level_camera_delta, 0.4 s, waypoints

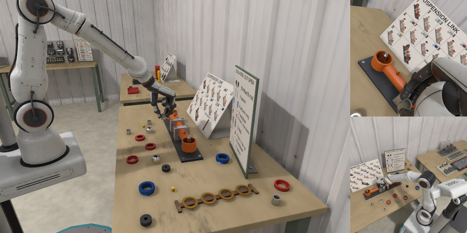R -76 424 1073, -1 100 -1, 85 1 52, 16, tips 22 48 176, 34 85 178, 9 85 177, -14 60 80, -31 60 73. Base. Camera 549, -1 38 93, 100 3 0

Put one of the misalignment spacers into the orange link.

R537484632500530499485t501509498i499494498m500495498r500500500l501500500 B500500500
